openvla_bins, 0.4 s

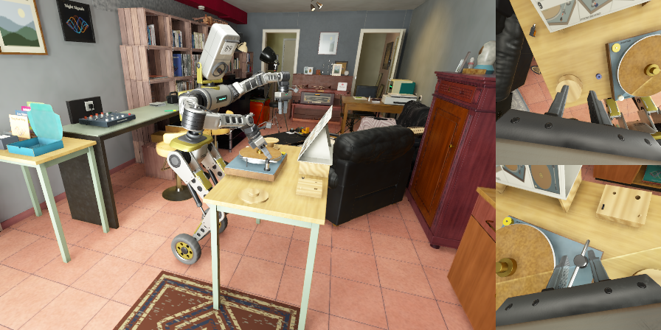R 99 -50 1343, 53 72 45, 26 36 -90, 36. L 218 -333 1680, 1 94 34, -72 25 -65, 37. Base. Camera 581, 2 -93 -37

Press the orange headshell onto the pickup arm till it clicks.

102 93 97 123 119 151 83 190 153 160 116 148 127 85 128 128 128
